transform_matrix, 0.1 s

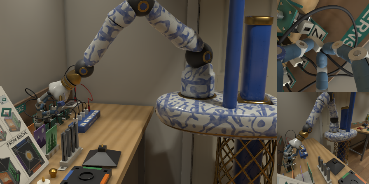R 678 190 118, 74 6 -67, 67 2 74, 13, tips 0 -24 147, 9 3 145, -9 3 145. Base. Camera 66 1374 510, 17 -95 -25, -98 -18 0
matrix: -0.057 0.673 0.737 0.678 0.998 0.021 0.058 0.190 0.024 0.739 -0.673 0.118; gripper: 0.013; thumb: 0.000 -0.024 0.147; index: 0.009 0.003 0.145; middle: -0.009 0.003 0.145
base: 0.000 0.000 0.000

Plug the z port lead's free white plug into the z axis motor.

matrix: -0.042 0.667 0.744 0.680 0.999 0.016 0.043 0.192 0.017 0.745 -0.667 0.112; gripper: 0.000; index: 0.000 0.002 0.140; middle: 0.000 0.002 0.141
